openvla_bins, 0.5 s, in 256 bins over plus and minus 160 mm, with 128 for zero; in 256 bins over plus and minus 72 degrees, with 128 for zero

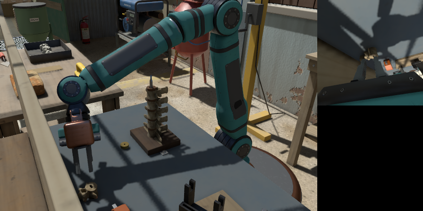R -208 178 778, 17 97 -15, 96 -13 25, 22. Camera 579, 0 -89 -46

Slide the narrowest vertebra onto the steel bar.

128 149 138 128 128 128 51
